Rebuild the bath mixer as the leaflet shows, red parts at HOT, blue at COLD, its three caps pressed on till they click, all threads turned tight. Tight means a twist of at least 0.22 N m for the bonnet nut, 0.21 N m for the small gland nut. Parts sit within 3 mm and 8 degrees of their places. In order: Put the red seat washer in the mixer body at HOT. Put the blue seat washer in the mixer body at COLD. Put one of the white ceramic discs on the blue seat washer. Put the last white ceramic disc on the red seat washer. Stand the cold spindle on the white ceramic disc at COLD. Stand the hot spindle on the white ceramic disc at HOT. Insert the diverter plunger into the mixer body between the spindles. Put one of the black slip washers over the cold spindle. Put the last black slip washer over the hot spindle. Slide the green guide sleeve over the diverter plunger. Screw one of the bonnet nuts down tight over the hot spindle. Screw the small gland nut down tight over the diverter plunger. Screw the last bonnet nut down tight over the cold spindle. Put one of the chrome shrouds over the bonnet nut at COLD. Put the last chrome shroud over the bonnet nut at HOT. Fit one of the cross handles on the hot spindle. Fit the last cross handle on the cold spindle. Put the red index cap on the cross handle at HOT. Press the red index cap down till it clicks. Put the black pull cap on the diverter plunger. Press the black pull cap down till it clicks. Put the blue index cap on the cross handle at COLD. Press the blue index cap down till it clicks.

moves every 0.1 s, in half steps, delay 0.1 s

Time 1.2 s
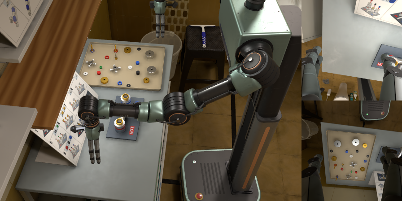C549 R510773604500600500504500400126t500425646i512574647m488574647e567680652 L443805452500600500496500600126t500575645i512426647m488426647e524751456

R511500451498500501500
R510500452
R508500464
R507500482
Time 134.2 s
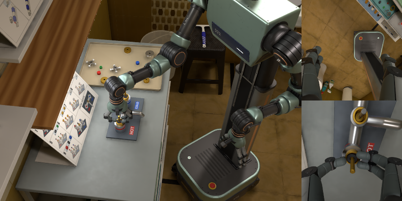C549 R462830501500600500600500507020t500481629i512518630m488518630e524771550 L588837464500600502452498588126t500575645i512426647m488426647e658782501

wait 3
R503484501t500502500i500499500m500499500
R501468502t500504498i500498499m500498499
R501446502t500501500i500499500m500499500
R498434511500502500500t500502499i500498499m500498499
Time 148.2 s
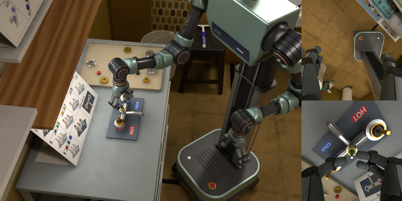C549 R465822520499600500428499430018t500482630i512517631m488517631e530780563 L588837464500600502452498588126t500575645i512426647m488426647e658782501

Rt500468517i500535517m500535517
Rt500455513i500544513m500544513
Rt500459505i500539505m500539505
Rt500473499
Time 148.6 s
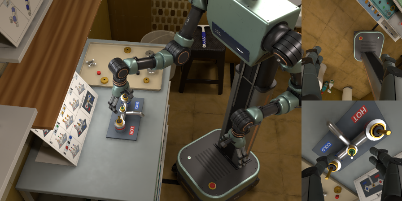C549 R465822520499600500428500430093t500444648i512554648m488555649e530780563 L588837464500600502452498588126t500575645i512426647m488426647e658782501

Ri500514498m500514498
hold
Rt500498499
R501492504t500508500i500491500m500492500
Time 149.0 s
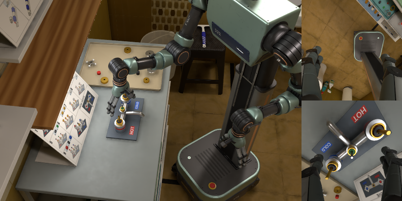C549 R465822520499600500428500430126t500426646i512573647m488574647e530780563 L588837464500600502452498588126t500575645i512426647m488426647e658782501

R498480507t500511500i500488500m500488500
R491476525500490500500t500511499i500489499m500489499
R477486552500470500500t500508499i500490499m500490499
R467502575499448498500t500507500i500489500m500489500
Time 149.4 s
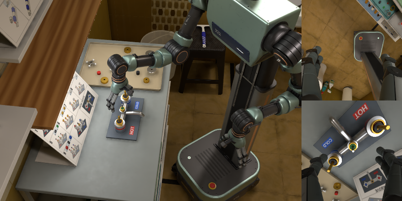C549 R463819524499600500433500426106t500437646i512561647m488561647e529780565 L588837463500600502452498588126t500575645i512426647m488426647e658782501

R459512591499432498500t500506500i500488500m500488500
R454518602500422500500t500506500i500488500m500488500
R456520601500418500500t500507500i500488500m500488500
R457522598500420500500t500507500i500488500m500488500
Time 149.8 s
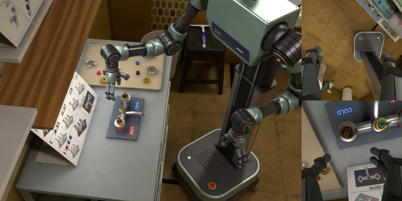C549 R454822544500600500478500402085t500445646i512547646m488547647e522781581 L588837464500600502452498588126t500575645i512426647m488426647e658782501

R457524598501420502500t500508500i500488500m500488500
R457526598501418502500t500509500i500489500m500488500
R458528596500418500500t500509500i500495500m500495500
R460528591500418500500t500509500i500495500m500495500
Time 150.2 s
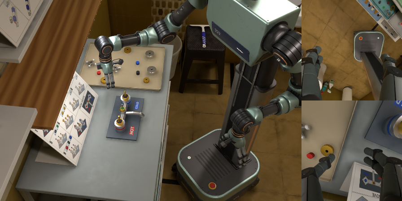C549 R444828565500600500538500407061t500455646i512533647m488533647e516777598 L588837464500600502452498588126t500575645i512426647m488426647e658782501

R465526576501420502500t500511500
R475524557501426502500t500501500i500499500m500498500
R486518536500440500500t500504499i500495499m500495499
R493512520500458500500i500499500m500499500
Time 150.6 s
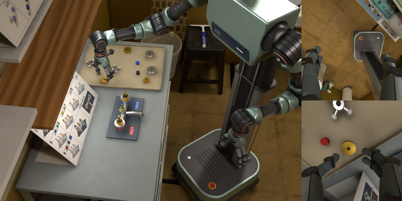C549 R437835581501600500584499446050t500463646i512530646m488530647e512772608 L588837464500600502452498588126t500575645i512426647m488426647e658782501

Rt500505499i500498499m500498499
R503498501501496502500t500503500i500502500m500501500
Ri500499500m500499500
R503498501t500504500i500497500m500497500
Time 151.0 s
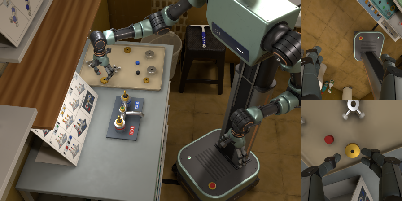C549 R436836582500600500588500453044t500467645i512529646m488529646e512772608 L588837464500600502452498588126t500575645i512426647m488426647e658782501

R502502499t500501500i500500501m500500501
R502510499t500501500i500502500m500502500
R504520499
R504526500i500502500m500502500
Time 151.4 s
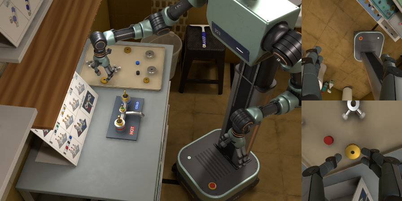C549 R436838582500600500588500453043t500469645i512529646m488529646e512772607 L588837464500600502452498588126t500575645i512426647m488426647e658782501

R503526501
R503522501
R502514499
R502508499
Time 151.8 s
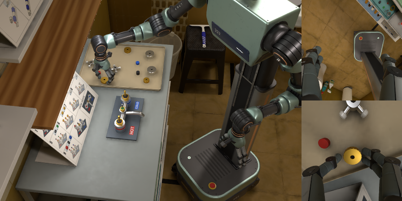C549 R437844582500600500588500453044t500469645i512530646m488530647e512773605 L588837464500600502452498588126t500575645i512426647m488426647e658782501

R502502499
hold
hold
Rt500503500i500496500m500496500
Rt500504500m500495500
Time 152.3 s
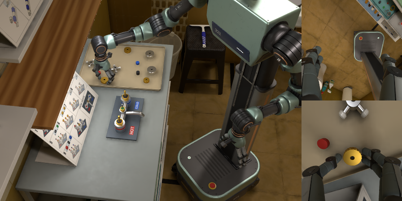C549 R437844582500600500588500453044t500469645i512530646m488530646e512773605 L588837464500600502452498588126t500575645i512426647m488426647e658782501

Rt500504500i500495500
Rt500504500m500495500
Rt500499500i500495500m500495500
Ri500495500
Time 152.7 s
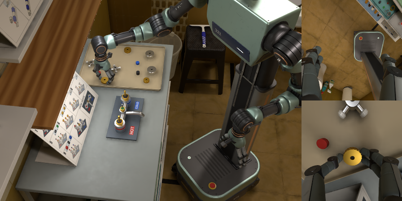C549 R437844582501600499588499453038t500472645i512526647m488528647e512773605 L588837464500600502452498588126t500575645i512426647m488426647e658782501

Ri500499500m500495500
Ri500501500m500495500
Ri500501500m500494500
hold
Rt500503499i500497499m500497499
Rt500507499i500494499m500494498
Rt500510498i500492498m500491498
Ri500492498
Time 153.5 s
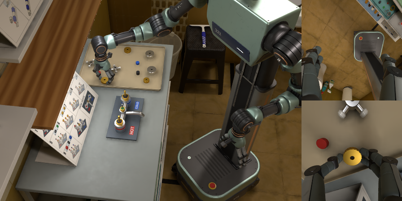C549 R437844582500600500588499453033t500475645i512525646m488526646e512773605 L588837464500600502452498588126t500575645i512426647m488426647e658782501

Ri500491498
Ri500491498m500492498
Rt500508498
R501502502
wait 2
R501494502
R502484499
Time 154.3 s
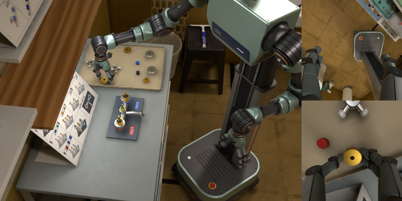C549 R437843582500600500588500453033t500474645i512524646m488525646e512773605 L588837464500600502452498588126t500575645i512426647m488426647e658782501

R504466494
R509448484500498500500
R516440457500492500500
R524442430500488500500
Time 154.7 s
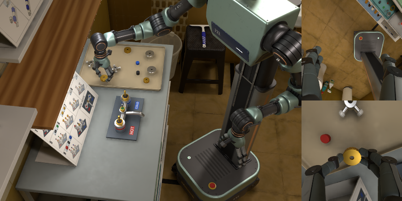C549 R437836579500600500589500454033t500474645i512523646m488525646e512773607 L588837464500600502452498588126t500575645i512426647m488426647e658782501

R529454416500482500500
R531460408500476500500
R529464409500476500500
R530466407500476500500
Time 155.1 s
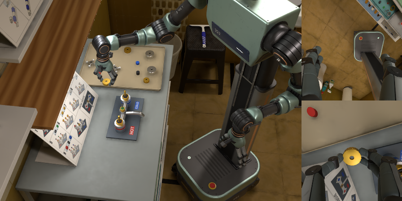C549 R444826558500600500595500470033t500474645i512523646m488525646e514777594 L588837464500600502452498588126t500575645i512426647m488426647e658782501

R531470408500476500500
R532472406500474500500
R533474408500474500500
R532474406500476500500
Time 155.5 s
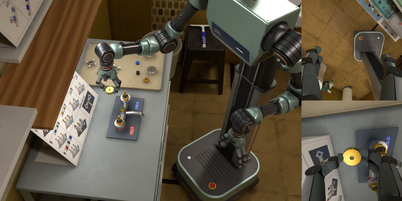C549 R450820538500600500599500488033t500474645i512523646m488525646e518778578 L588837464500600502452498588126t500575645i512426647m488426647e658782501

R532476406500476500500
R531480408500476500500
R532480406500474500500
R531482408500474500500m500494499
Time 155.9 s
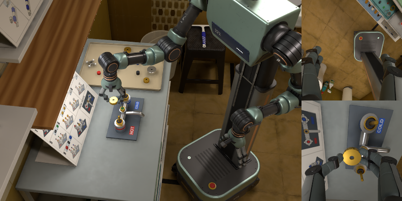C549 R456816520500600500600500504033t500474645i512523646m488525646e520776565 L588837464500600502452498588126t500575645i512426647m488426647e658782501

R527486421500476500500
R523490433498476501500
R518496452498480501500
R511502472500486500500
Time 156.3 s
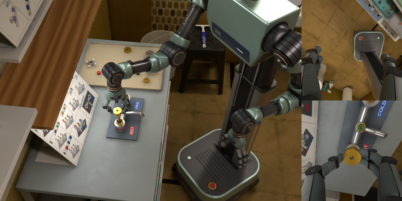C549 R461814503500600500597500523033t500474645i512523646m488525646e524771551 L588837463500600502452498588126t500575645i512426647m488426647e658782501

R506502487500492500500
hold
hold
hold
R501500504
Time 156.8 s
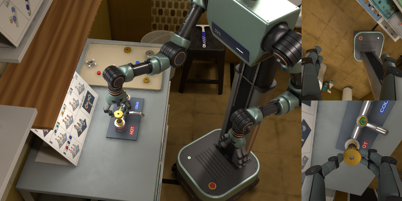C549 R462814500500600500596500528033t500474645i512523646m488525646e524770548 L588837464500600502452498588126t500575645i512426647m488426647e658782501

R502504506
R500506506
R500508504
R501510504
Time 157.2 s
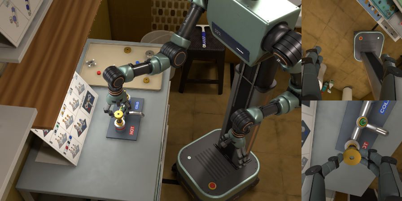C549 R462816501500600500596500527033t500474645i512523646m488525646e524770549 L588837464500600502452498588126t500575645i512426647m488426647e658782501

R503512503
R503510501
R503508501
R501504502
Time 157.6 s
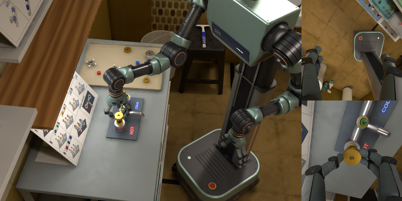C549 R462819501500600500596500527033t500474645i512523646m488525646e525771549 L588837463500600502452498588126t500575645i512426647m488426647e658782501

R501502502
hold
hold
hold
R503504501
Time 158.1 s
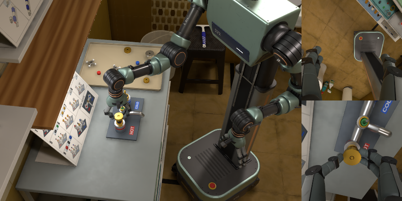C549 R462819501500600500596500527033t500474645i512523646m488525646e525771549 L588837463500600502452498588126t500575645i512426647m488426647e658782501

R503512501
R503520503
R501524504
R501522502
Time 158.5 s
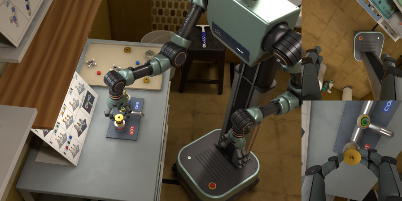C549 R462823501500600500596500527033t500474645i512523646m488525646e525771550 L588837463500600502452498588126t500575645i512426647m488426647e658782501

R501516502
R501510502
hold
R501502502
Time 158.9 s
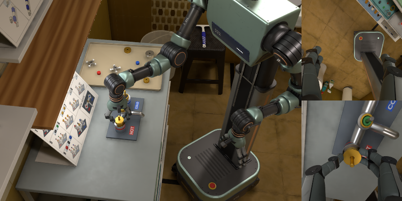C549 R462826501500600500596500527032t500475645i512523646m488525647e525771550 L588837464500600502452498588126t500575645i512426647m488426647e658782501

hold
hold
R503500501500508500500t500511496i500491498m500492498
R504500500500524500500t500518493i500486496m500486496
R504502499500558500500t500520492i500484495m500484496
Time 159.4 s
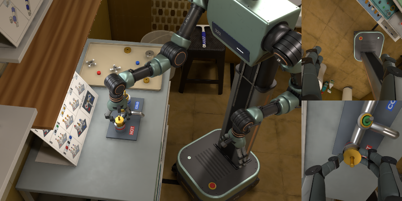C549 R462826501499600500597500523032t500475644i512523646m488525647e525771550 L588837464500600502452498588126t500575645i512426647m488426647e658782501

R504502499499590498500t500520493i500483495
R504502500497606499500
R504502499500610500500m500484495
R502502499500610500500
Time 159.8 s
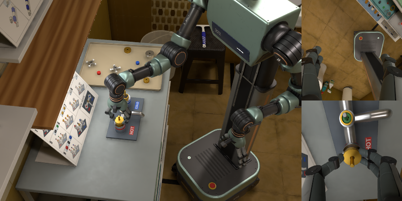C549 R462826501500600500595500469031t500476644i512523646m488525647e525771550 L588837464500600502452498588126t500575645i512426647m488426647e658782501

R502502499500610500500
R502502499498612501500
R500502500498608501500
R500502500500608500500
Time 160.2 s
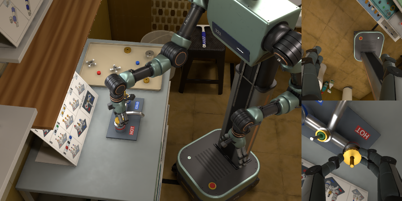C549 R463826501500600500533500406031t500476644i512522646m488524647e525771550 L588837464500600502452498588126t500575645i512426647m488426647e658782501

R498502501500608500500
R498502501498608501500
R499502503498610501500
R499502503500612500500
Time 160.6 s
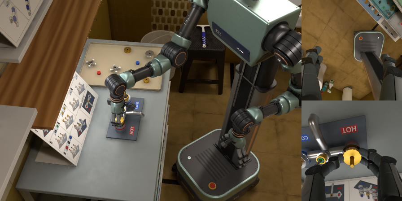C549 R463826501500600500465500406031t500476644i512522646m488524647e525771550 L588837463500600502452498588126t500575645i512426647m488426647e658782501

R499502503500610500500
R499502503500610500500
R500502504498610501500
R500502504500610500500
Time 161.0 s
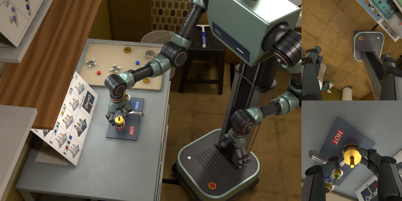C549 R463826500500600500405500469030t500476644i512522646m488524647e525771550 L588837463500600502452498588126t500575645i512426647m488426647e658782501

R500502506500610500500
R500502506500610500500
R502502506500608500500
R502502506500608500500
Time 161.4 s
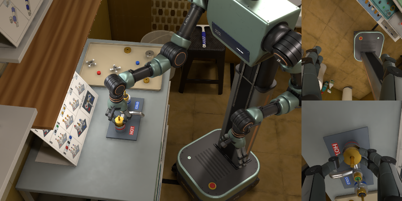C549 R462826500500600500408500539030t500476644i512522646m488524647e525771550 L588837463500600502452498588126t500575645i512426647m488426647e658782501

R502502506500608500500
R504502505500612500500
R504502505502610499500
R504502505501610497500
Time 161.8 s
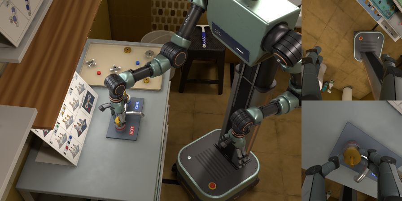C549 R462826501499600500474500597030t500475644i512522646m488524647e525771550 L588837463500600502452498588126t500575645i512426647m488426647e658782501

R504502505499608498500
R506502504500610500500
R505502502500602500500
R505502502500564500500
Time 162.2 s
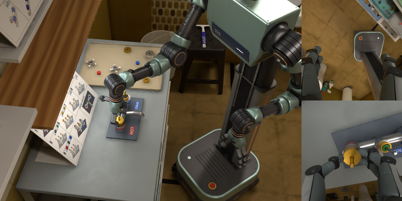C549 R462826501500600500543500590030t500475644i512522646m488524647e525771550 L588837464500600502452498588126t500575645i512426647m488426647e658782501

hold
hold
R504502500499502498500
hold
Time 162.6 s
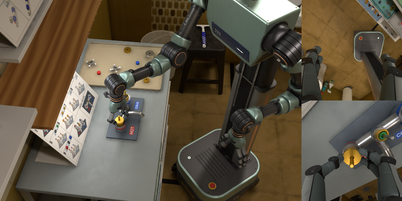C549 R462827501499600500566501575030t500475644i512522646m488524647e525771550 L588837464500600502452498588126t500575645i512426647m488426647e658782501

hold
R501498502500500500500
hold
hold
hold
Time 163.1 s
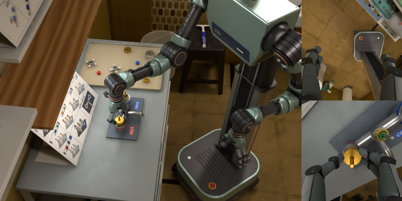C549 R462826501500600500567500575030t500475644i512522646m488524647e525771550 L588837463500600502452498588126t500575645i512426647m488426647e658782501

R501498502
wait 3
Rt500519493i500485495m500485496
R503500501500498500500t500509497i500493498m500493498
R504502500500496500500t500499500i500500501m500501500
R504504500500488500500t500498500i500501500m500502500
R504502500500472500500t500498500i500502500m500503500
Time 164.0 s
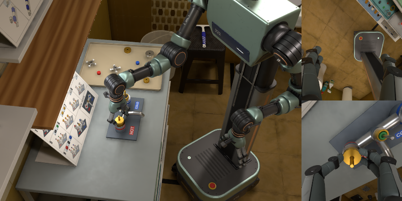C549 R462827501500600500566500575032t500474644i512523647m488525647e525771550 L588837464500600502452498588126t500575645i512426647m488426647e658782501

R504504500500436500500t500498500i500503499m500503500
R503502501500406500500
R503500501500392500500
R501498502500388500500
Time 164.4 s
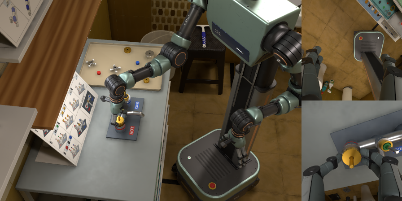C549 R463828501500600500518500598039t500471645i512526646m488528647e525771550 L588837463500600502452498588126t500575645i512426647m488426647e658782501

R501498502500386500500
R501498502500388500500i500502500m500501500
R501498502500388500500
R501498502500388500500
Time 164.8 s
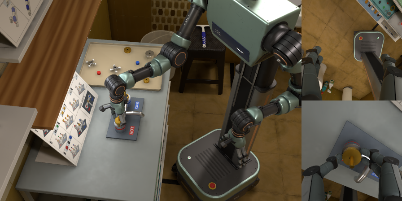C549 R463828501500600500438500579040t500471645i512527646m488529647e525771550 L588837464500600502452498588126t500575645i512426647m488426647e658782501

R501498504500388500500
R501498504500386500500
R501498502500388500500
R503498501500390500500
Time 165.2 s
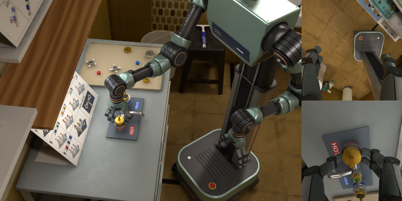C549 R463828501500600500401500516041t500471645i512528646m488529647e525771550 L588837463500600502452498588126t500575645i512426647m488426647e658782501

R503498501500390500500
R501498502500388500500
R501498502500386500500t500499501
R501498502500386500500
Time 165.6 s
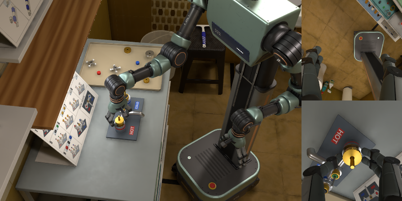C549 R463828501500600500421500439041t500471645i512528646m488529647e525771550 L588837463500600502452498588126t500575645i512426647m488426647e658782501

R503498501500386500500i500501501
R503498501500386500500
R501498502500388500500
R501498502500388500500
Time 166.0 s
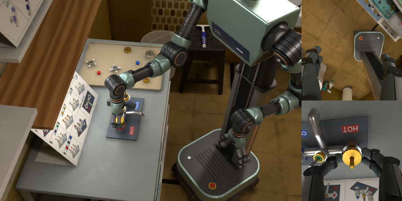C549 R463828501500600500494500400042t500470646i512529647m488529647e525771550 L588837464500600502452498588126t500575645i512426647m488426647e658782501

R501498502500386500500
R503498501500388500500
R503498501500392500500
R501498502500430500500
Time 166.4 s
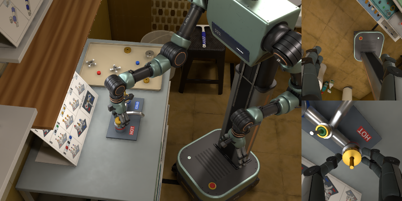C549 R463828501500600500570500429042t500470646i512529647m488529647e525771550 L588837464500600502452498588126t500575645i512426647m488426647e658782501

R501498502500474500500
hold
hold
Rt500505500i500494500m500495500
R501498502500502500500
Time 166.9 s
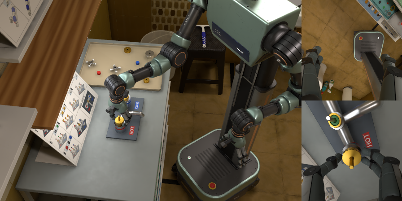C549 R462828501500600500588500453042t500470646i512529647m488529647e525771550 L588837464500600502452498588126t500575645i512426647m488426647e658782501

Rt500505500i500494500m500495500
R503498501500504500500t500499500i500494500m500498500
R503498501500510500500t500508497i500494498m500494498
R503498501500522500500t500517494i500488496m500488496
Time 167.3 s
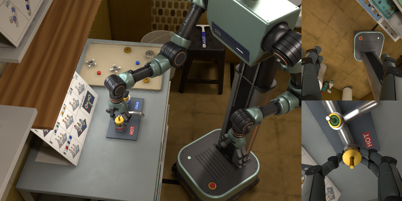C549 R463828501500600500587500451036t500472646i512524647m488525647e525771550 L588837464500600502452498588126t500575645i512426647m488426647e658782501

R501498502500556500500t500519494m500488496
R501498502498588501500t500517495m500490497
R501496502499604503500m500489497
R503496501500608500500
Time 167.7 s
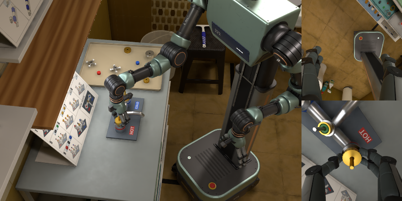C549 R463828501500600500555500416032t500474645i512523647m488524646e525772550 L588837464500600502452498588126t500575645i512426647m488426647e658782501

R500498500500610500500t500515495
R500498500500608500500
R501496502500608500500
R501498502500610500500t500517495i500487496m500487497
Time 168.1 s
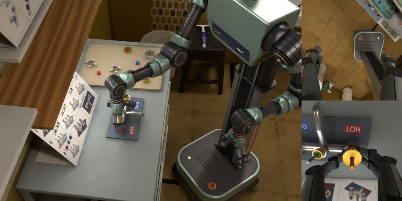C549 R463828501500600500487500401032t500474645i512524647m488524646e525771550 L588837464500600502452498588126t500575645i512426647m488426647e658782501

R501498502500610500500t500515495i500488496m500488497
R501496502500610500500
R501498502500610500500t500518494i500487496m500487496
R499498503500608500500t500515495i500489497m500489497
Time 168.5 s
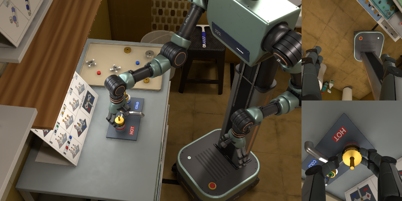C549 R463828501501600500419500442032t500474645i512523647m488524646e525771550 L588837463500600502452498588126t500575645i512426647m488426647e658782501

R501496504501608502500
R501498504501610502500
R501498504500610500500t500518494i500487496m500487496
R501498504500608500500t500520493i500485495m500485496
